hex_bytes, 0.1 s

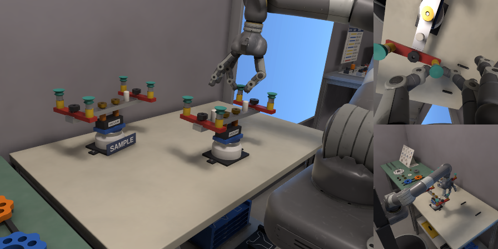R 199 226 1034, -8 100 1, -91 -8 41, 20, tips 0 -22 175, 30 94 177, 0 21 178, -30 95 176. Base. Camera 428, 2 34 94, 100 -6 0

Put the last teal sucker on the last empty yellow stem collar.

8008008007FB80E801DE18007D280D800800800800848814800800800800800800
